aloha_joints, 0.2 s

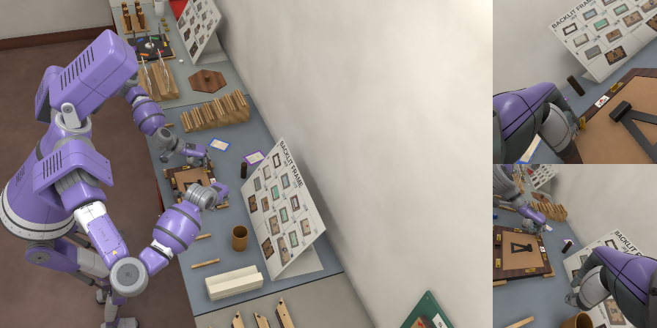R joints 55 67 -28 121 79 -62 -5, 460 -216 183, 6 7 -100, 70 71 9, 5, tips 15 32 125, 16 61 125, 6 43 74, -10 40 66. L joints 83 48 -98 118 -3 -59 88, 497 93 37, 31 -7 -95, -92 23 -32, 0, tips 21 -44 80, 17 -50 125, 6 -43 75, -10 -40 66. Torso joints 443. Base. Camera 218 -1109 1388, 24 64 -73, 95 -31 4
[1.454, 0.836, -1.702, 2.058, -0.052, -1.022, 1.532, 0.00, 0.021, -0.044, 0.080, 0.017, -0.050, 0.125, 0.006, -0.043, 0.075, -0.010, -0.040, 0.066, 0.965, 1.169, -0.485, 2.111, 1.376, -1.079, -0.089, 0.05, 0.015, 0.032, 0.125, 0.016, 0.061, 0.125, 0.006, 0.043, 0.074, -0.010, 0.040, 0.066, 0.443, 0.000, 0.000, 0.000]

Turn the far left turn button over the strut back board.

[1.454, 0.831, -1.703, 2.063, -0.048, -1.024, 1.530, 0.00, 0.021, -0.044, 0.080, 0.019, -0.041, 0.122, 0.006, -0.043, 0.075, -0.010, -0.040, 0.066, 0.963, 1.172, -0.483, 2.112, 1.379, -1.077, -0.090, 0.05, 0.015, 0.032, 0.124, 0.016, 0.061, 0.125, 0.006, 0.043, 0.074, -0.010, 0.040, 0.066, 0.443, 0.000, 0.000, 0.000]
